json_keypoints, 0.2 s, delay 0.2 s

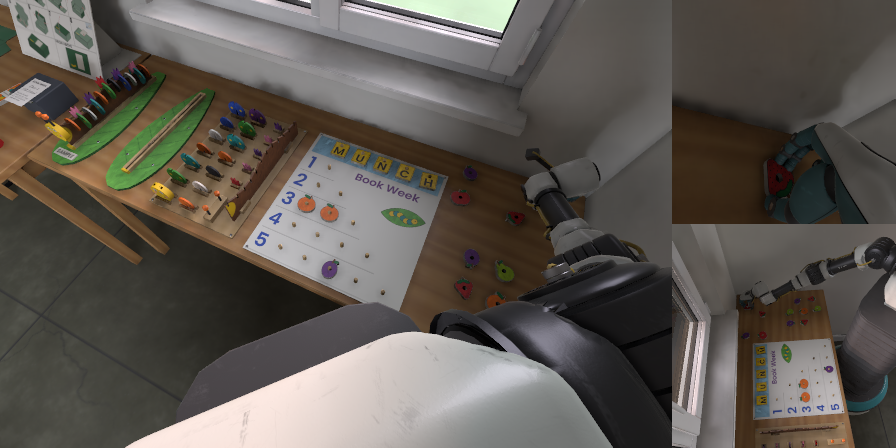R 299 -743 775, 0 0 -100, 30 -95 0, 35, tips 15 20 124, 23 70 125, 6 71 125, -10 40 63, -21 39 57. Base. Camera 55 -29 1497, 46 -18 -87, -36 -93 0
{"arm": {"points": [299.1, -742.9, 894.7, 290.6, -716.8, 774.6, 307.0, -769.7, 774.7], "thumb": [15.2, 20.2, 124.4], "index": [23.5, 70.5, 125.5], "middle": [6.5, 70.7, 125.2], "ring": [-9.7, 40.4, 63.2], "little": [-20.9, 39.1, 56.8]}, "base": [0.0, 0.0, 0.000]}

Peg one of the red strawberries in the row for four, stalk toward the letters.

{"arm": {"points": [304.5, -728.7, 916.8, 297.1, -709.3, 796.9, 311.2, -747.1, 796.7], "thumb": [16.2, 37.2, 120.4], "index": [22.5, 62.5, 123.5], "middle": [6.4, 62.7, 123.3], "ring": [-9.7, 40.4, 58.4], "little": [-20.7, 39.9, 53.3]}, "base": [0.1, 0.0, 0.000]}
